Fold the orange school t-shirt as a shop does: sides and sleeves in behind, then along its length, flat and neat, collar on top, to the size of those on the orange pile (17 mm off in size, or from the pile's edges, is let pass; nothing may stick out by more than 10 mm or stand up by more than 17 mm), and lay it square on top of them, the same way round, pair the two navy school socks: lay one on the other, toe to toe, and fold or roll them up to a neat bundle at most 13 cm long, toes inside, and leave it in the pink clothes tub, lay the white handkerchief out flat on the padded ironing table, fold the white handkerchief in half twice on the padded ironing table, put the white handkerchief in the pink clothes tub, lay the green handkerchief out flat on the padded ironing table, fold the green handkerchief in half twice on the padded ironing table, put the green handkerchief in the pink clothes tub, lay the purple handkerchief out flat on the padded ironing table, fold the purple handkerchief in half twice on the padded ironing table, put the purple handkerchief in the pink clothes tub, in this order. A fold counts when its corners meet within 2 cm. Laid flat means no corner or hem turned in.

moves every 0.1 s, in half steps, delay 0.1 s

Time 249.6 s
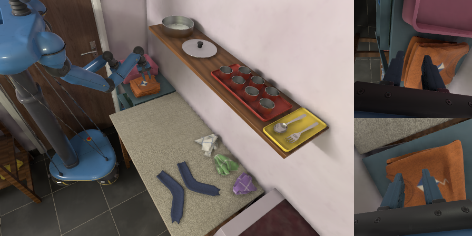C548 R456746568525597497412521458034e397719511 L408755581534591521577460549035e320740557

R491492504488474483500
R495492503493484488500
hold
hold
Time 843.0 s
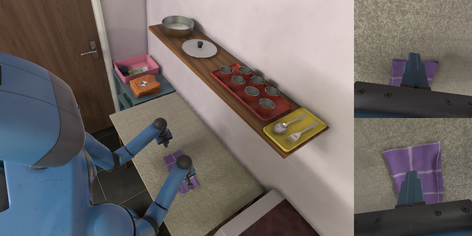C548 R529767375516598507412517456000e482736305 L498767431515598508588483544000e428738382

hold
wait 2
L502500500
hold
hold
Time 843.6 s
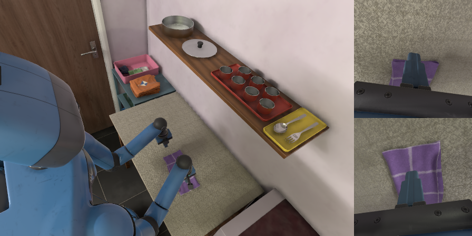C548 R529767375516598507412517456000e482736305 L498767431515598508588483544000e428738383

hold
R495500513501512502510 L494496507497494497500
R489500528503526505509 L486490515495486495510
R485500533503530505500 L482490520496484493506
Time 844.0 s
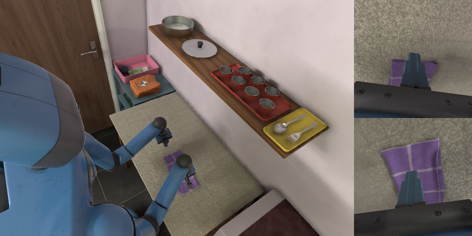C548 R529767376515599507409517462000e482736306 L497767432516598507586482547000e428738383

R486498531503530505513 L484490521496484493507
R486498530503530505500 L485488519496486493500
R486500531503530505508 L485488517495486495500
R486500530503530505500 L485490517495484495500
